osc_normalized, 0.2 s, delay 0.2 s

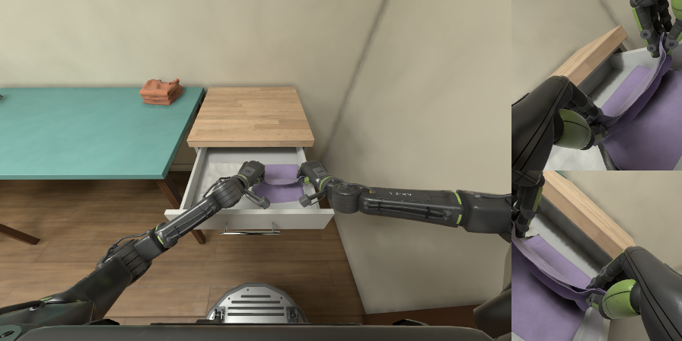R 518 -173 752, 45 12 -89, 85 25 46, 0, tips 16 40 124, 21 52 126, 3 46 125, -13 47 122, -27 49 109. L 522 -19 741, 42 -21 -88, -79 40 -47, 0, tips 15 -37 125, 21 -51 126, 4 -48 126, -12 -47 121, -28 -49 109. Base. Head 0 48. Camera 101 -1 1255, 67 0 -74, 0 -100 0

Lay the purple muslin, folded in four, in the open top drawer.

[-0.009, 0.000, -0.008, 0.000, 0.000, 0.000, 1.00, -0.003, -0.018, 0.007, 0.001, 0.009, 0.003, 0.001, -0.006, 0.000, 0.000, 0.000, 0.000, 0.000, 0.000, 0.000, -0.007, 0.001, -0.009, 0.000, 0.000, 0.000, 1.00, 0.000, 0.000, 0.000, 0.000, 0.000, 0.000, 0.000, 0.000, 0.000, 0.000, 0.000, 0.000, 0.000, 0.000, 0.000, 0.000, 0.000, 0.000, 0.000, 0.000]
